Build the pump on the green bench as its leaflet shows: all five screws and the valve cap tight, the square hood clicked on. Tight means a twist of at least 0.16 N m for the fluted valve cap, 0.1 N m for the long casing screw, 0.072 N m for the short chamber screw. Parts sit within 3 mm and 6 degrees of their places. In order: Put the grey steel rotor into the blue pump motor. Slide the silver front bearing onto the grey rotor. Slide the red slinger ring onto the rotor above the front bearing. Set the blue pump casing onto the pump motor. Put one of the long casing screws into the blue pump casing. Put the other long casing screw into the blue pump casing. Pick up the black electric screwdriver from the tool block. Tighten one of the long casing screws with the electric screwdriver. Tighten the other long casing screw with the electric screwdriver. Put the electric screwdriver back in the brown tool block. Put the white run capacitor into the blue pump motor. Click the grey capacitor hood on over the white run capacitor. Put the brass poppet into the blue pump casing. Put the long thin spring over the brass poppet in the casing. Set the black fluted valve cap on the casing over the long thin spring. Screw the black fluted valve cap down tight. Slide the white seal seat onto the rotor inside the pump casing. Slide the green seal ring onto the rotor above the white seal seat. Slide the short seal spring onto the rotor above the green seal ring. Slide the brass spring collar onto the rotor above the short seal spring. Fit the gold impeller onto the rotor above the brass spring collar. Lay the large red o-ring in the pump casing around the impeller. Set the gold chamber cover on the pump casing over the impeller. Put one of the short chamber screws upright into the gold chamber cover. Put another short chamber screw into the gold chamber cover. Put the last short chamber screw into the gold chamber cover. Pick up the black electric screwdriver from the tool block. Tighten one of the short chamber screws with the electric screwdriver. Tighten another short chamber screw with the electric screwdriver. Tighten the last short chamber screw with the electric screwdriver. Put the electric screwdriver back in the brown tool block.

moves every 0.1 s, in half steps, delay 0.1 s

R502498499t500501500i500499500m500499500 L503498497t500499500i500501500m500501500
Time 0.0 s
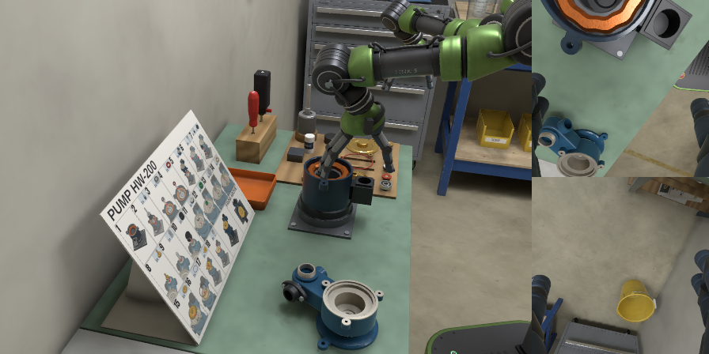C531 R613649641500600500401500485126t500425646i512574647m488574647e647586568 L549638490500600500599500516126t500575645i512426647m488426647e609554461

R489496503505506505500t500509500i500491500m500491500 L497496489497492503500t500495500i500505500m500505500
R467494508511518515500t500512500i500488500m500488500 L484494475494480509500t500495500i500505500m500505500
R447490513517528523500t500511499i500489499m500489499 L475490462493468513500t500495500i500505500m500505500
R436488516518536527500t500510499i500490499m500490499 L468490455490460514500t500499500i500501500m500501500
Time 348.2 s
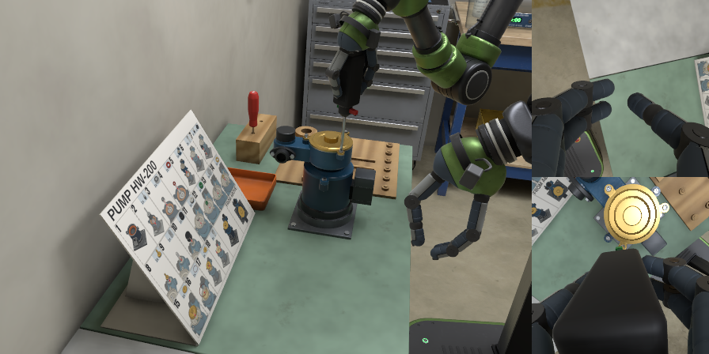C531 R541596499492599507579502562036t500473645i512525645m488527646e612603535 L557610392464591477416480551013t500515645i512486647m488485647e641613445

hold
R503508503
hold
hold
R503510503
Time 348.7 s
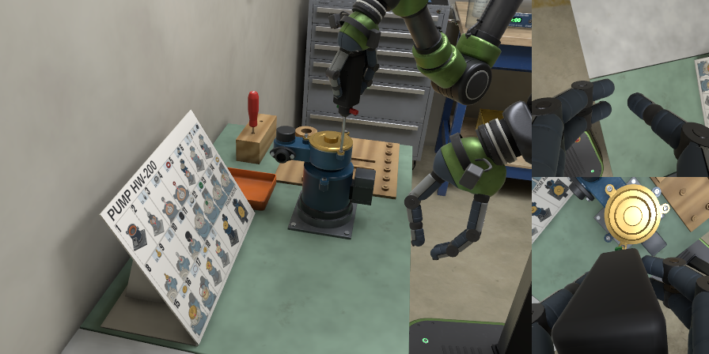C531 R541596499492599507578502562036t500473645i512525645m488527646e612603535 L557610392464591477416480551013t500515645i512486647m488485647e641613445

hold
hold
R501508502
R501508502501506498500
hold
R503510503
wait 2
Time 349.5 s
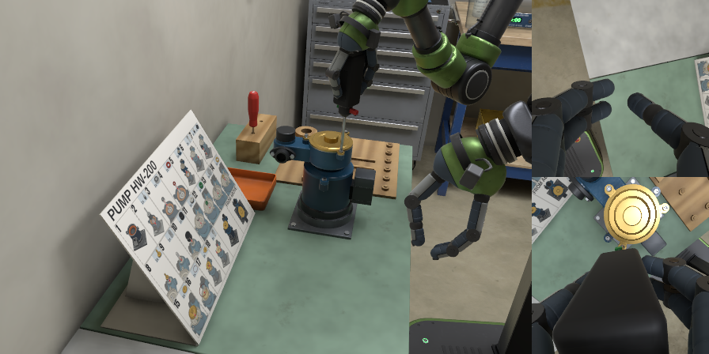C531 R541596499492599507578502562036t500473645i512525645m488527646e612603535 L557610392464591477416480551013t500515645i512486647m488485647e641613445

hold
hold
R501508502
R501508502500506500500
R501510502
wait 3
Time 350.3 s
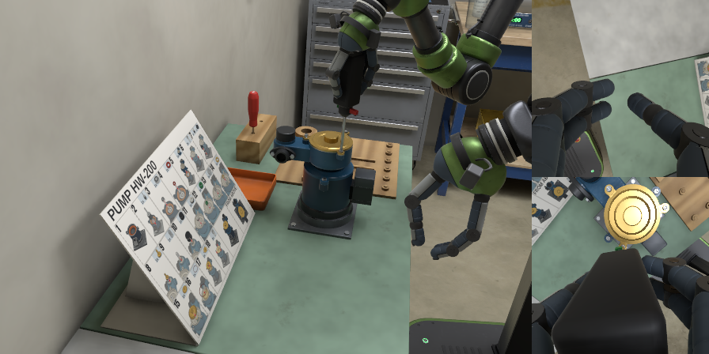C531 R541596499492599508579502562036t500473645i512525645m488527646e612603535 L557610392464591477416480551013t500515645i512486647m488485647e641613445

hold
R503506503501496498500
R503502503501488498500
R503488503501488498500
R501476504
R493474511
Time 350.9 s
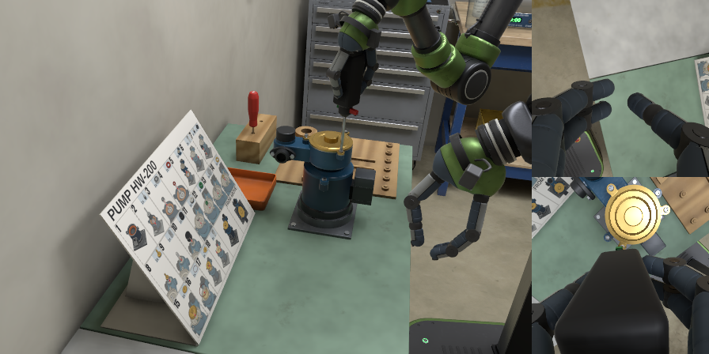C531 R541596499492599508575501566036t500473645i512526646m488527646e611603535 L557610392465591477416480551013t500515645i512486647m488485647e641613445

R484476523498504501500
R464484542500506500500
R445488560500510500500
R430490571501510498500
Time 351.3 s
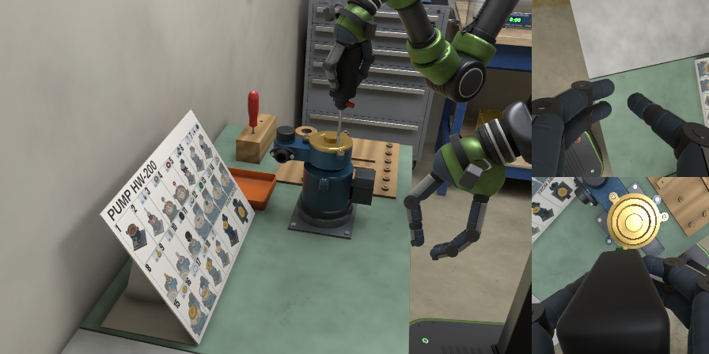C531 R536592505493599508577501564036t500473645i512526646m488527646e606601536 L557610392464591477416480551013t500515645i512486647m488485647e641613445

R427494572500510500500
R441494561500508500500
R460494543500506500500
R479494525
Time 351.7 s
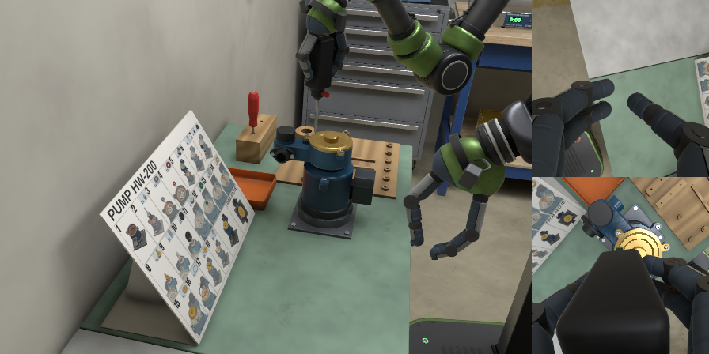C531 R524592515494600508580500560036t500473645i512526646m488527646e600598540 L556610392465591477416480551013t500515645i512486647m488485647e641613445

hold
hold
hold
hold
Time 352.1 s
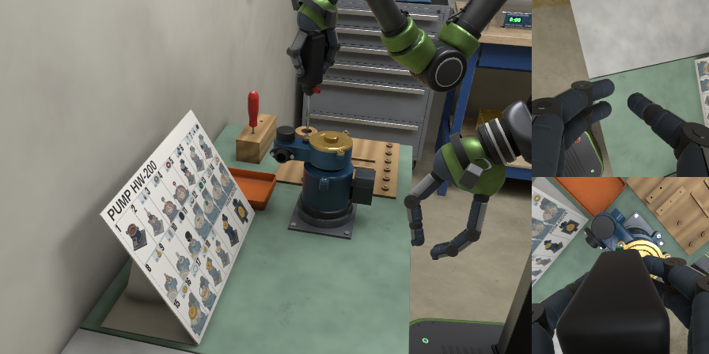C531 R523592517494600508580500560036t500473645i512526646m488527646e599598540 L557610392464591477416480551013t500515645i512486647m488485647e641613445

R504504501501500502500
R506514502501500504500
R506522502
R506522502
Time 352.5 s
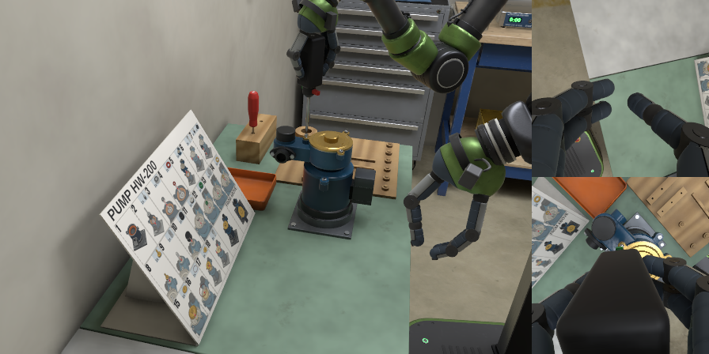C531 R523594517493599508580501560036t500473645i512526646m488527646e601599541 L557610392465591477416480551013t500515645i512486647m488485647e641613445

R504516501
R504514501
hold
R501510502
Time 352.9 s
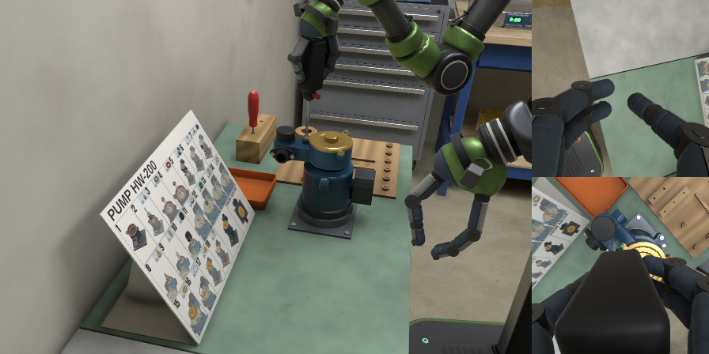C531 R524595516491599508580502560036t500473645i512526646m488527646e602600541 L557610392464591477416480551013t500515645i512486647m488485647e641613445

hold
R501510504501502498500
hold
R503510503
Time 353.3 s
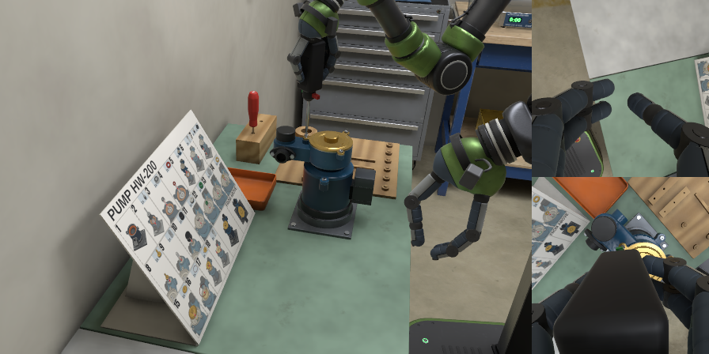C531 R523595517492599508581502559036t500473645i512526646m488527646e602599541 L557610392464591477416480551013t500515645i512486647m488485647e641613445

hold
hold
hold
hold
